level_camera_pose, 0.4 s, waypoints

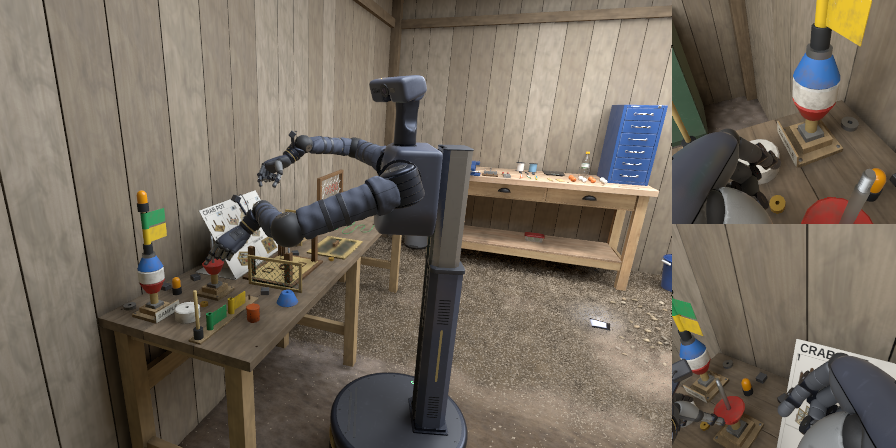R -252 294 1482, -11 77 -63, -99 0 17, 22, tips 15 21 125, 15 73 126, 6 44 74, -10 40 66, -22 39 60. L -393 509 1271, -49 83 28, 45 -4 89, 65, tips 15 7 124, 15 -101 125, 6 -43 73, -10 -41 64, -22 -40 57. Base. Camera 1428, 1 29 96, 100 -2 0
R437574621489577437401500517022t500500500i500500500m500500500r500500500l500500500 L402627568451583528545496589065t500500500i500500500m500500500r500500500l500500500 B500500500

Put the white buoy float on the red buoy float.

R437574620489577437401500517021 L397645531437576514522500598066r500501502l501500502
